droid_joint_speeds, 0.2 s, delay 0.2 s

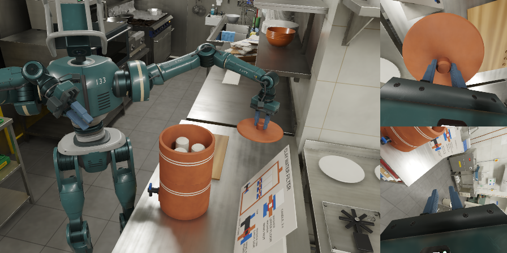R joints 118 42 -84 126 -98 58 -40, 419 -7 451, 57 58 -58, 40 41 82, 27. L joints 16 110 -37 67 -65 81 -93, 271 709 254, -1 0 -100, -86 -52 1, 33. Torso joints 484. Base. Camera 1259 12 919, -81 30 -51, 32 95 4

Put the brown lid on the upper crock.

[0.00, 0.00, 0.00, 0.00, 0.00, 0.00, 0.00, 0.75, 0.09, 0.41, 0.31, 0.17, 0.18, 0.44, -0.21, 1.00, 0.000, 0.000, 0.000, 0.00]
